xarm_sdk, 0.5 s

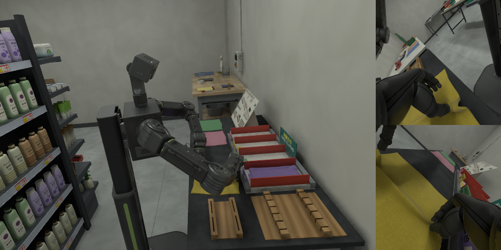R 467 -87 12, 1 3 -100, 32 95 3, 1, tips 13 26 104, 17 39 104, 3 39 105, -10 38 102, -24 40 92. L 291 -28 44, -1 -1 -100, 31 95 -1, 39, tips 13 -14 105, 17 -65 106, 4 -65 105, -10 -65 102, -24 -67 92. Base. Camera 53 -1116 782, 18 91 -37, 97 -23 -10
right.set_servo_cartesian([466.9, -86.9, 11.8, 178.2, -0.2, 161.5])
right.set_gripper_position(8)
right.move_thumb(13.0, 25.6, 104.3)
right.move_index(17.4, 38.9, 104.4)
right.move_middle(2.9, 38.9, 104.7)
right.move_ring(-10.4, 38.3, 102.1)
right.move_little(-23.5, 39.6, 91.7)
left.set_servo_cartesian([290.6, -28.1, 43.8, -179.2, -0.4, 161.8])
left.set_gripper_position(409)
left.move_thumb(12.8, -13.8, 104.7)
left.move_index(17.5, -65.0, 105.6)
left.move_middle(3.6, -65.4, 105.5)
left.move_ring(-10.3, -65.3, 102.0)
left.move_little(-23.6, -66.6, 92.0)
base.move(0.0, 0.0, 0.0)

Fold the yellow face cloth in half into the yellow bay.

right.set_servo_cartesian([467.0, -87.0, 11.6, 178.2, -0.2, 161.5])
right.set_gripper_position(0)
right.move_thumb(16.9, 58.1, 89.0)
right.move_index(15.5, 22.5, 94.9)
right.move_middle(4.4, 30.9, 100.4)
right.move_little(-23.4, 39.6, 91.8)
left.set_servo_cartesian([304.2, -31.3, 40.1, -178.8, -0.2, 161.8])
left.set_gripper_position(285)
left.move_thumb(12.7, -20.5, 104.1)
left.move_index(17.4, -59.8, 105.6)
left.move_middle(3.7, -60.7, 105.5)
left.move_ring(-10.2, -59.9, 101.9)
left.move_little(-23.5, -61.4, 91.9)
base.move(0.1, 0.0, 0.0)
